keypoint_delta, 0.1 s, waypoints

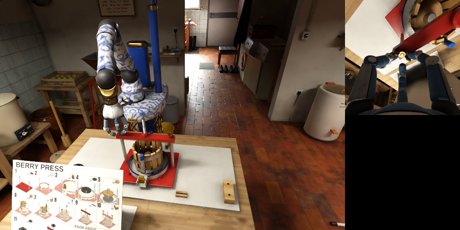R -267 510 712, 0 100 0, 27 0 -96, 26, tips 0 -20 146, 19 11 147, -17 10 146. Base. Camera 1545, -2 52 86, 100 3 0

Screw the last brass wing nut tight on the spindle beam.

R498500506529501504471501497t500498501i498499499m500500500 B500500500
